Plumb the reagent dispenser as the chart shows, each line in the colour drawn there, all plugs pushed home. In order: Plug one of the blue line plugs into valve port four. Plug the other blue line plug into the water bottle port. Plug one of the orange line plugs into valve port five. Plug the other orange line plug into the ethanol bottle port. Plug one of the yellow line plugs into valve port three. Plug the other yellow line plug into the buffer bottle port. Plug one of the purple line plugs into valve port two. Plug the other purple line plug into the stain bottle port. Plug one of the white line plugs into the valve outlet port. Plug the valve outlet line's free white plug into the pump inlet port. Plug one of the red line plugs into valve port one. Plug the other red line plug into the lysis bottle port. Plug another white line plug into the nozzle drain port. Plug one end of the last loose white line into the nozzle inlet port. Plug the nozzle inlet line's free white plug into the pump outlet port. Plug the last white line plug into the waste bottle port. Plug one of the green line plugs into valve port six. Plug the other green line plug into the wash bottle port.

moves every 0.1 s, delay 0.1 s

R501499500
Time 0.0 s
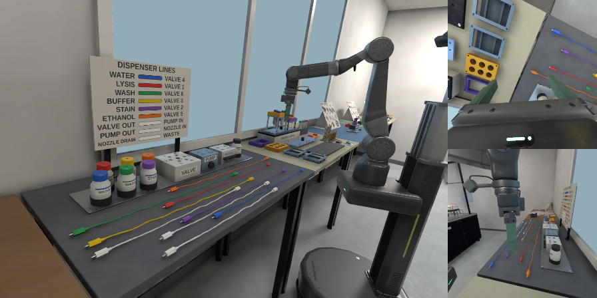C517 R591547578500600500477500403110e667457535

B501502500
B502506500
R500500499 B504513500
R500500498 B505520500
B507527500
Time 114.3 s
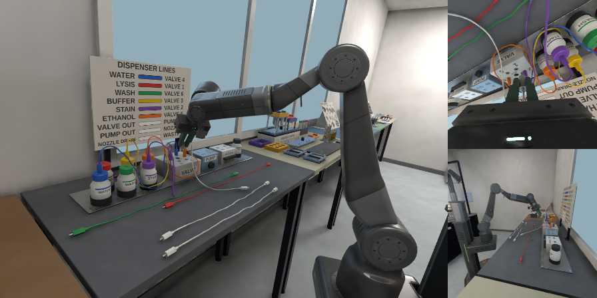C517 R469566468464579550413491452013e566491398

R492523531511494500500
R486521526508496500500
R484516524506497501500
R486510521
R489505517
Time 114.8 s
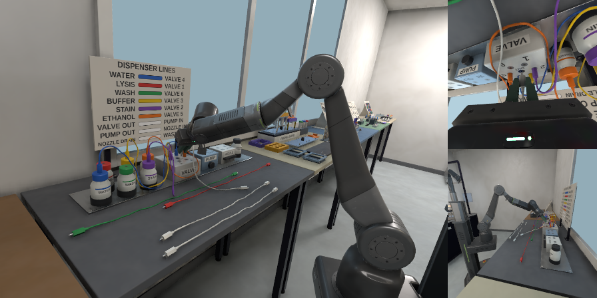C517 R463577484460571558418500443013e557498406

R492501511
R495500506
hold
hold
hold
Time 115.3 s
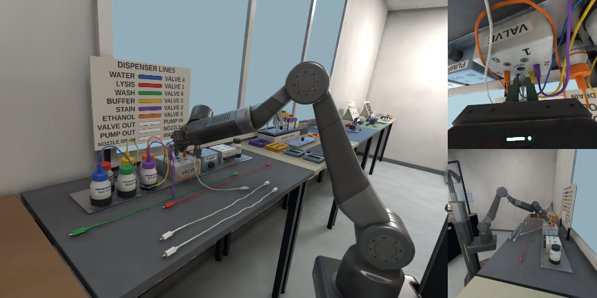C517 R460578489459571558418500443013e554500408

hold
R501500500
R501502501
R501504501
R501506500
R501507500
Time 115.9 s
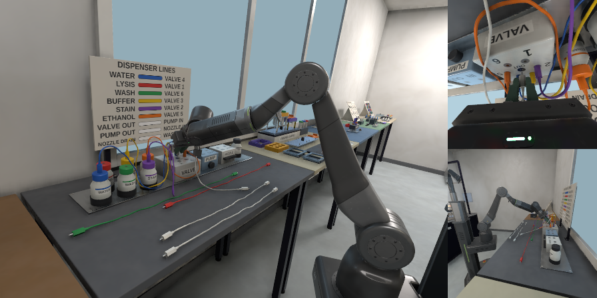C517 R460579489459570558418500443013e553501409

R501508500499500499500
R501509500
R501512500499500499500
R501513500498500499500
R500513500498500498500
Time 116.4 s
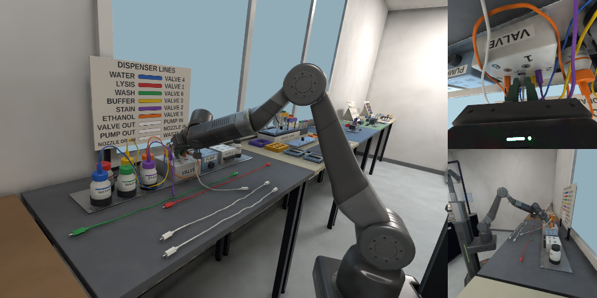C517 R460582489459571558418500443014e552501410

R500511500
hold
hold
R501506500499500499500
R501502500500500500510
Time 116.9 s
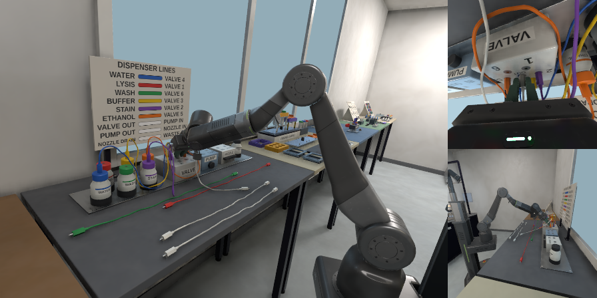C517 R460582489459571558418500443013e552502410

R501501500
hold
hold
hold
R501499499
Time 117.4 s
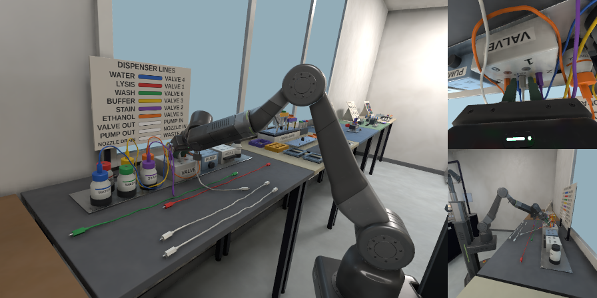C517 R460583489459571558418500443023e552502410

hold
R503495496500499499500
R506491492499499498500
R510484487498498496500
R513479483497497493500
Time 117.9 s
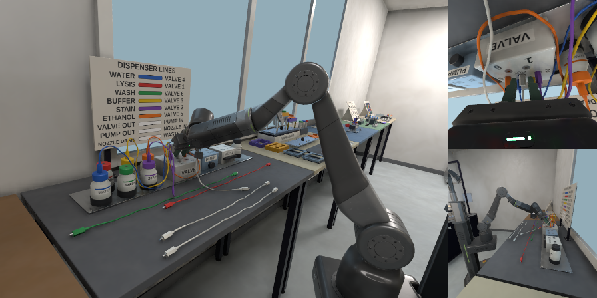C517 R462579486461573556419501441023e555499407

R515477481496495490500
R515478480494493487500
R515479481493493485500
R514481481492492484500
R514483482492492484500
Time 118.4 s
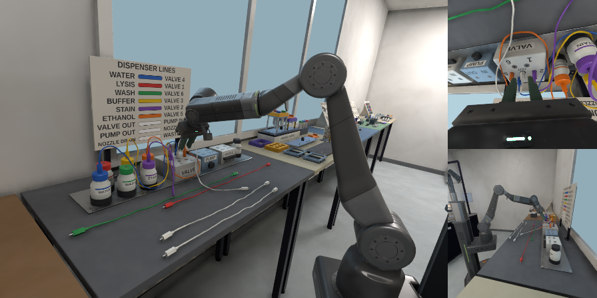C517 R470568476473586543428512431023e560495403

R516485483492492484500
R518490486493492484500
R520496490493492484500
R522503493492492484500
R523507495492493484500
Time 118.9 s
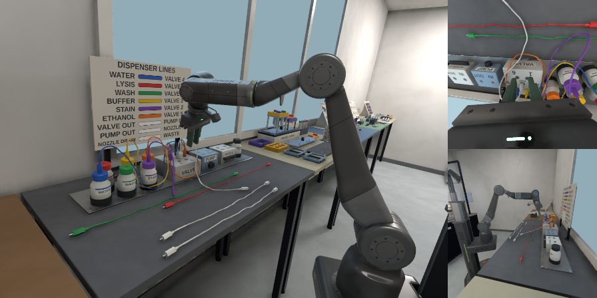C517 R478564470492596528443519420023e560496403

R524509496493493484500
R524509496493492484500
R524509495493492485500
R524510495492492485500
R525509495492492484500
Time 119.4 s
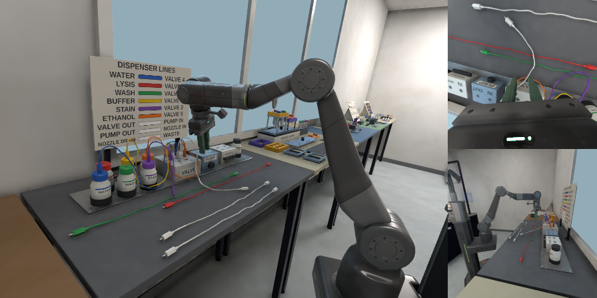C517 R490570467516598515461520410023e556498407

R524509496493492484500
R524510496493492484500
R524509495493493484500
R523510495493493484500
R521512496493492484500
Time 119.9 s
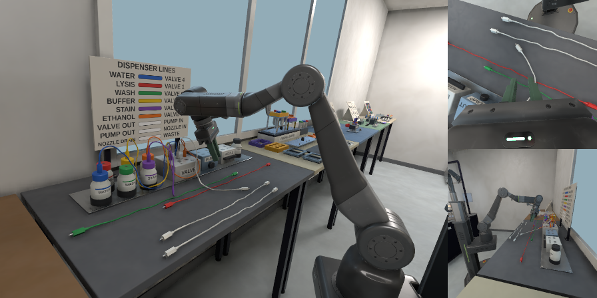C517 R503576464545589504482514403023e551503410

R518515498492492484500
R515517498492492485500
R512518499493493486500
R509517499495493487500
R505514500496495490500
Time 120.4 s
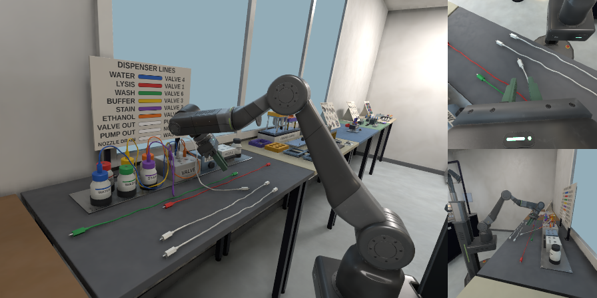C517 R511585464567574501498503400023e543510413

R503508499497497494500
R503503500
hold
hold
hold
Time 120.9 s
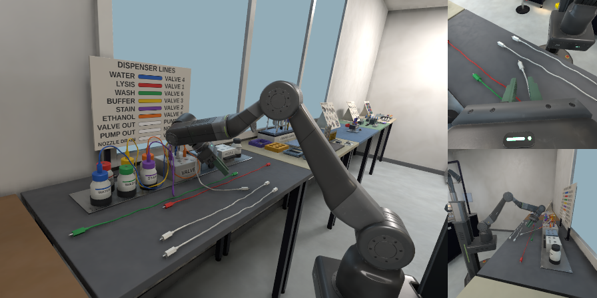C517 R511587464571571501501500400023e540512414

R506503499500497500500
R513506500500493500500
R522511501500489500500
R529515502500486500500
R531518502500485500500
R529518501500486500500
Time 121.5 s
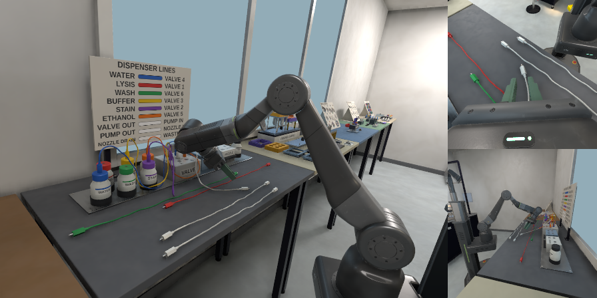C517 R522593464570571513519500402023e547505410

R521519501500491500500
R513518502501495500500
R507514502
R504507500
R502502499
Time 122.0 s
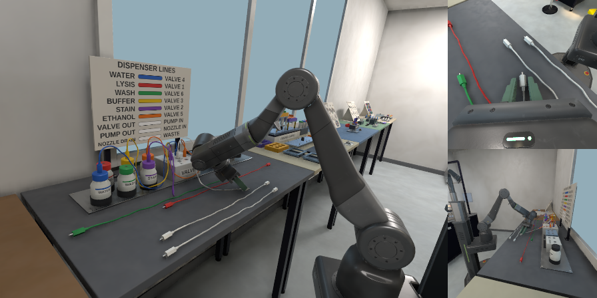C517 R530602465568570522531500405023e548504410

hold
hold
R500499500500500501476
hold
hold
R501500499
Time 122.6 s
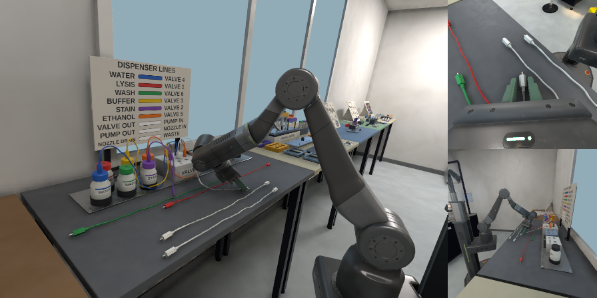C517 R530602465567571522530501405014e549504410

hold
hold
R501498499
R501494499500501501500
R501487499500502504500
R501479500501503507500
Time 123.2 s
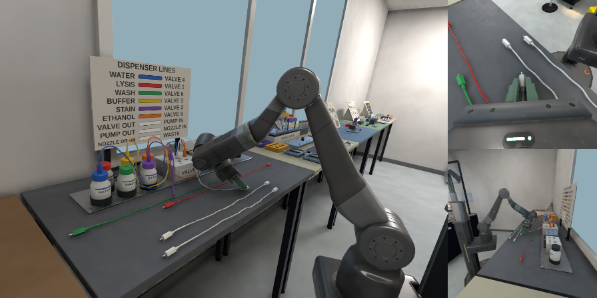C517 R530600465566572521529501404013e551503409

R500472501502505510500
R497470503502507514500
R493471507503508516500
R489475511503508516500
R485478514503508516500
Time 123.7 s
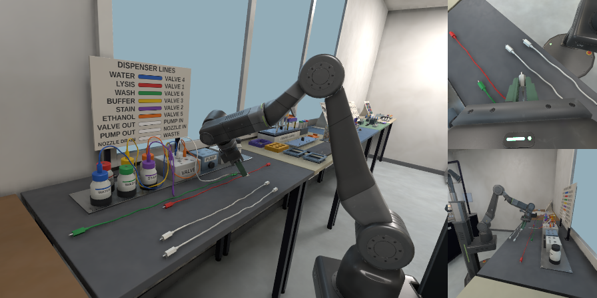C517 R527586468549586518516512402013e563495407

R483480516503508517500
R481481517503508517500
R481481518503508517500
R481481517503508517500
R482481517503508517500
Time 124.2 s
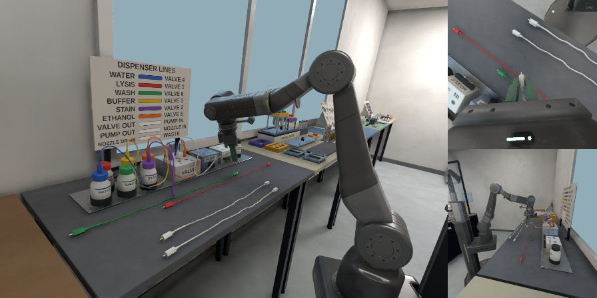C517 R517576478523596518496520402013e569492408

R482481517503508517500
R482481518503508517500
R481481517503507516500
R481481517503508516500
R481482517503508517500
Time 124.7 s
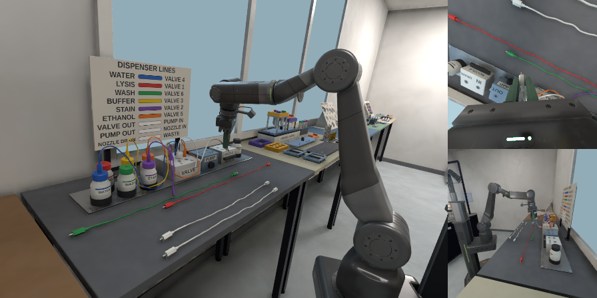C517 R508567487500598522477521405013e571492409

R481483517503508517500
R481486518503508517500
R480491519503508517500
R479495520503508517500
R478499521503508517500
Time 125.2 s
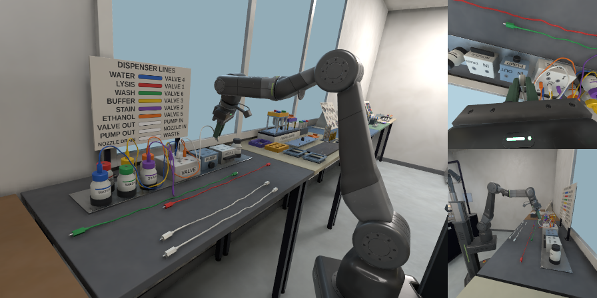C517 R496560498472591531455516412013e573492412

R478502521503508517500
R478503521503508517500
R480508519503507516500
R483514517503507516500
R486521513503507514500
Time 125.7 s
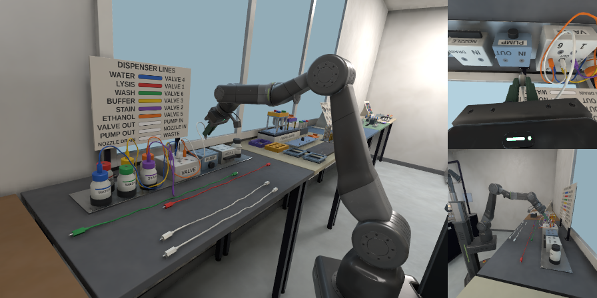C517 R485564510451577541440505420013e570494416

R489527509502505510500
R492528505502503506500
R494523505501501503500
R495515503
R496508502
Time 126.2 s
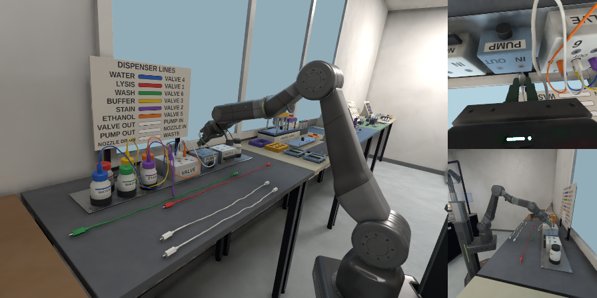C517 R480576514446571546436500423013e566498420

R498502501
hold
R501499499
hold
hold
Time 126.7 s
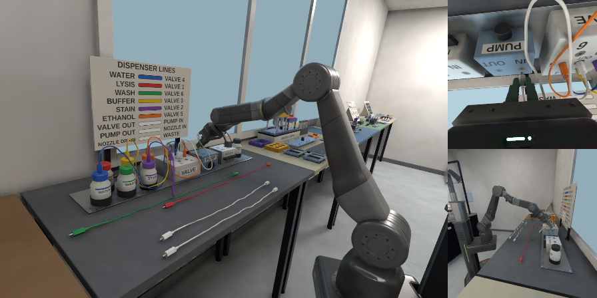C517 R479578515446571546436500423013e564499421

hold
hold
R501501499
R501503500
R501505500
R501507499
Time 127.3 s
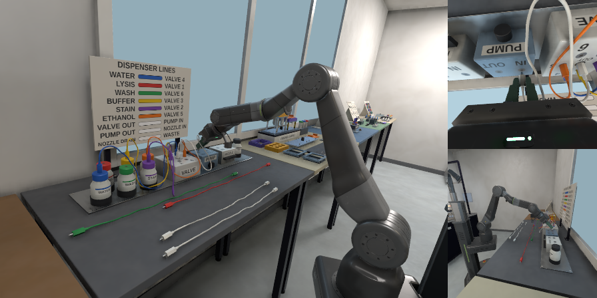C517 R480579515446571545436500423013e564500422

R500510499499500499500
R500512499
R500513499499500498500
R500514499
R500511499498500498500
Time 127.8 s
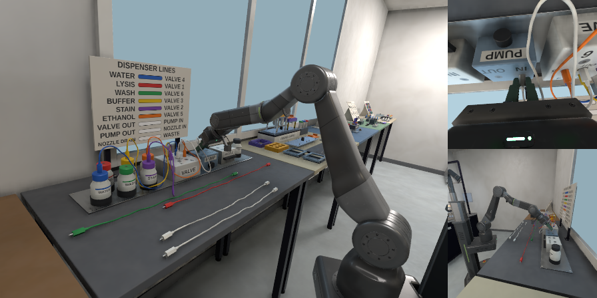C517 R479582515446571546436501423013e562500423

hold
hold
R501512499498500498500
R501513499499500499500
R501513499500500499500
R501514498
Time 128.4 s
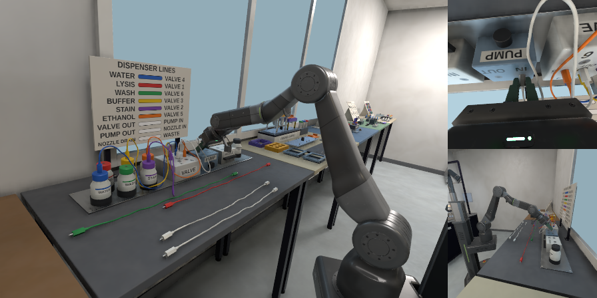C517 R479582515445569546436501423013e563500423

R501514498498500498500
hold
hold
R501507499499500498500
R501502498499500499510
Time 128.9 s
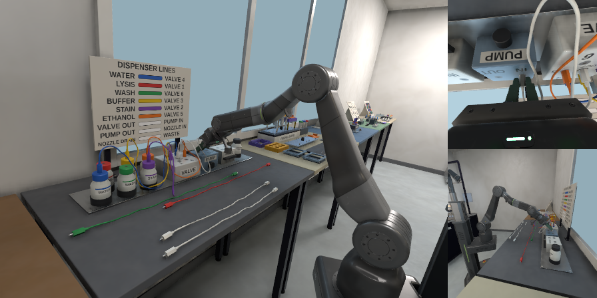C517 R480582515444567548436501423013e563500422

R501501498499500499500
hold
R501499499
R502497499
R505494496
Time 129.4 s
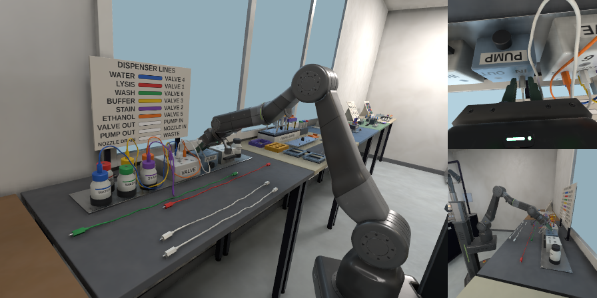C517 R480583515444568547436501423023e563500422

R508490493500499498500
R514483488501498496500
R519478484501496494500
R524474480501493490500
R526472480501491487500
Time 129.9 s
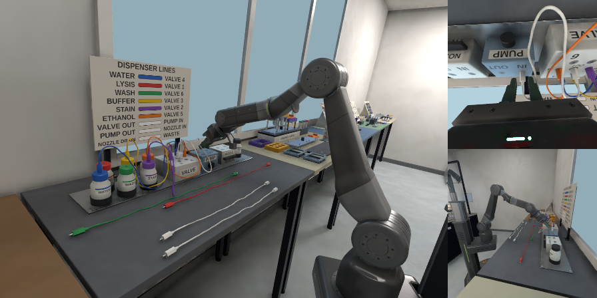C517 R486575509447571546440506420023e571494415

R526473481502490485500
R527477484502490484500
R530483491502489484500
R533489498501489484500
R535496504501490484500
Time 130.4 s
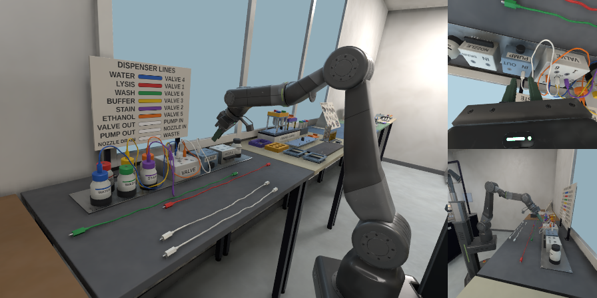C517 R501563502460583539460522411023e580489409

R535500508502490484500
R536502510502489483500
R537502511502489483500
R537502511502489484500
R536502510502490484500
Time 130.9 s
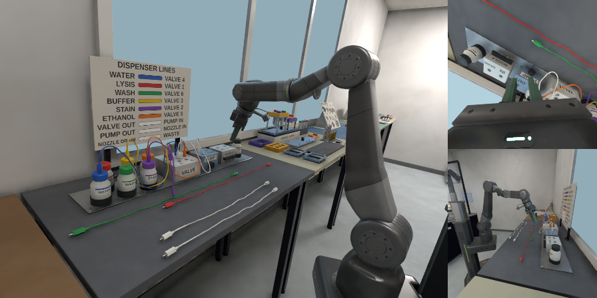C517 R520564506480592534487532406023e582489411

R536502510502490484500
R536503511502490483500
R534505513502489483500
R530507515502489484500
R527511519502490484500
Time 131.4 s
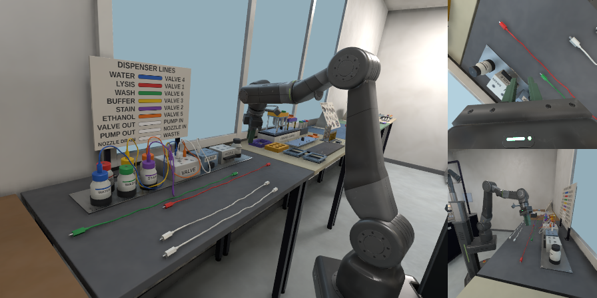C517 R539566512501594535516534407023e583490415

R524514522502490484500
R522516524502489484500
R521516524502489484500
R521517525502489484500
R521517525502489484500
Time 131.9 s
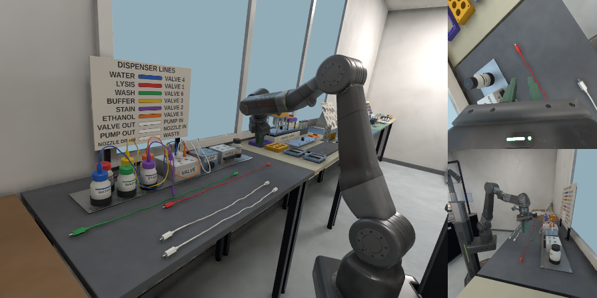C517 R551574525521590539543527414023e578495425

R521517524502490484500
R521517524503490484500
R519520522503489484500
R517522519502489484500
R513524514502490485500
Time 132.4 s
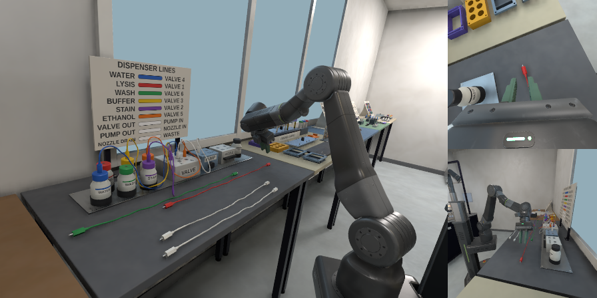C517 R562585537538580547566512426023e575501435

R509523510502491487500
R506517506502493490500
R504511503501496494500
R502505501
hold
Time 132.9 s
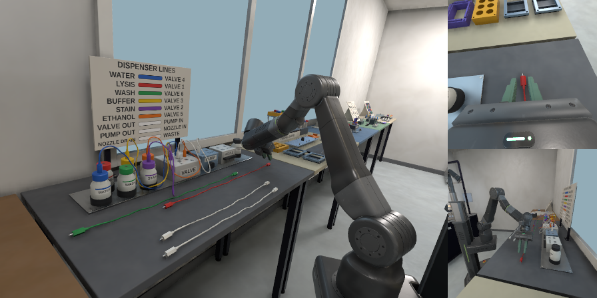C517 R566594542546571553576500435023e572506440

R501499499500500500500
hold
R501500499
R502503500
R503508501
R504513503500499500500
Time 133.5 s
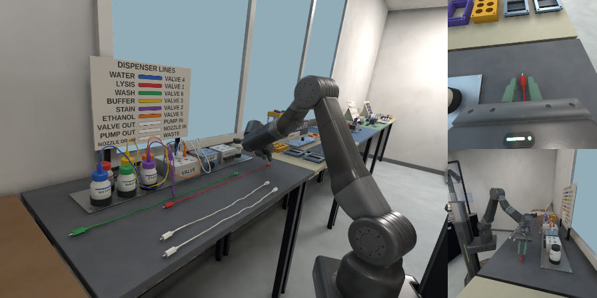C517 R566596542546571553576500434023e572506441

R504516503
R504512502
R502507501
hold
hold
